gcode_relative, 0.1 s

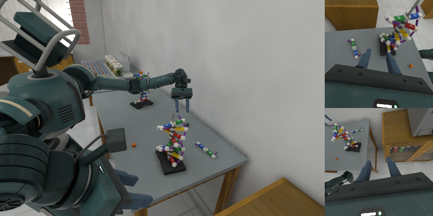R 480 -411 1132, 55 46 -70, 64 -77 0, 44. L 603 189 997, 9 -72 -69, -99 -13 0, 44. Base. Camera 529 -630 1429, -4 89 -46, 100 6 4

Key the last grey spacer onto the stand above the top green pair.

T2 G91 G1 X5.3 Y15.8 Z-12.6 A0.0 B0.0 C5.5 S44.0
